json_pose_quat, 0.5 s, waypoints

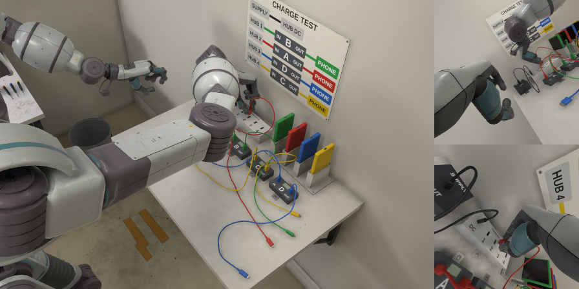R 844 129 892, -1 -50 -87, 100 7 -5, 1, tips 26 42 154, 25 72 155, 9 54 82. L 615 401 930, 55 -15 -82, -79 23 -57, 13, tips 24 -34 133, 26 -82 135, 9 -54 93. Base. Camera 73 -696 1882, 41 55 -73, 80 -60 0
{"right": {"position": [0.844, 0.129, 0.892], "rotation": [0.172, 0.655, 0.711, -0.191], "gripper": 0.001, "thumb": [0.026, 0.042, 0.154], "index": [0.025, 0.072, 0.155], "middle": [0.009, 0.054, 0.082]}, "left": {"position": [0.615, 0.401, 0.930], "rotation": [0.181, -0.576, 0.761, -0.236], "gripper": 0.013, "thumb": [0.024, -0.034, 0.133], "index": [0.026, -0.082, 0.135], "middle": [0.009, -0.054, 0.093]}, "base": [0.000, 0.000, 0.000]}

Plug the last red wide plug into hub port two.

{"right": {"position": [0.844, 0.130, 0.892], "rotation": [0.174, 0.652, 0.713, -0.191], "gripper": 0.000, "thumb": [0.029, 0.061, 0.147], "index": [0.028, 0.051, 0.148]}, "left": {"position": [0.614, 0.401, 0.930], "rotation": [0.182, -0.577, 0.761, -0.236], "middle": [0.009, -0.054, 0.092]}}
